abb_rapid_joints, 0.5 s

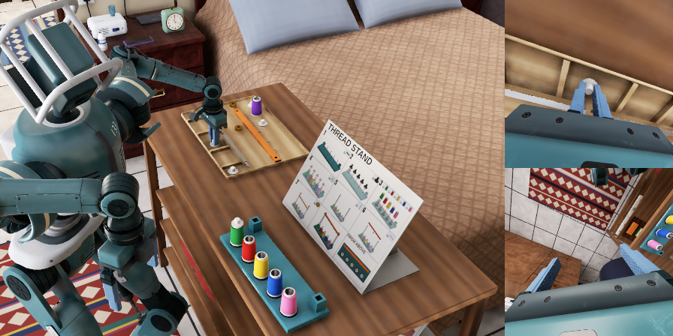R joints -21 137 34 100 -47 86 -149, 414 -290 369, 0 0 -100, 0 100 0, 110. L joints 93 134 -116 99 83 -66 25, 68 632 22, -1 1 -100, -84 54 1, 15. Torso joints 376. Base. Camera 953 -899 1220, -35 72 -60, 90 43 0
T_ROB_R: MoveAbsJ [-21.1,136.9,33.5,99.9,-47.1,86.2,-148.9], vmax, fine, tool0;
T_ROB_R: g_MoveTo 110.0;
T_ROB_L: MoveAbsJ [92.9,133.6,-116.5,99.1,83.1,-66.5,24.9], vmax, fine, tool0;
T_ROB_L: g_MoveTo 14.8;
Set_torso [376.2];
Set_base [0.0,0.0,0.0];

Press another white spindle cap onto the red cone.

T_ROB_R: MoveAbsJ [-21.3,136.8,33.4,100.3,-47.3,85.8,-148.8], vmax, fine, tool0;
T_ROB_L: MoveAbsJ [90.7,135.1,-108.4,104.9,84.2,-73.1,28.2], vmax, fine, tool0;
T_ROB_L: g_MoveTo 0.0;
Set_torso [379.2];
